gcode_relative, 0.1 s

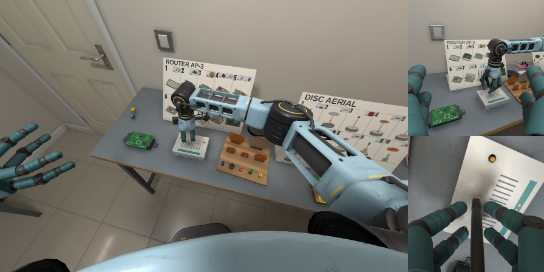R 511 6 922, 0 3 -100, -100 1 0, 19, tips 19 -18 131, 19 17 131, -19 18 131, -19 -17 131. L 339 303 1181, 71 -70 -7, -70 -71 7, 112, tips 19 66 131, 19 -66 131, -19 -66 131, -19 66 131. Base. Camera 125 -9 1456, 57 -8 -81, -14 -99 0

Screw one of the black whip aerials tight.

T1 G91 G1 X-0.3 Y0.3 Z-1.6 A-0.1 B0.2 C-1.0 S10.2
